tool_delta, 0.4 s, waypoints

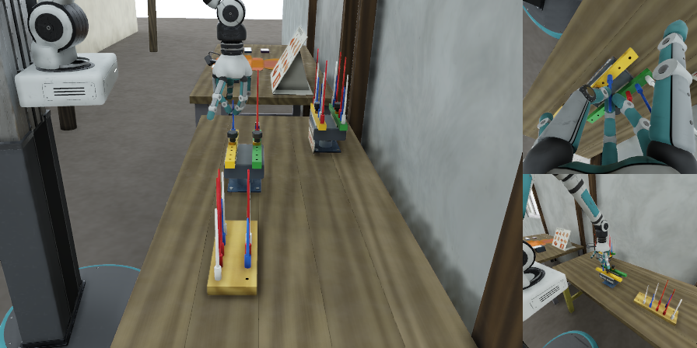R -73 354 1199, 0 100 0, 99 0 -17, 6, tips 0 -10 147, 103 -34 137, 7 10 148, -7 9 148, -106 -35 135. Base. Camera 561, 1 42 91, 100 -2 0

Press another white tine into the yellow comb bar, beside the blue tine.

R475504413500500500513t500494500i507498494m504505499r496505499l495499496 B500500500
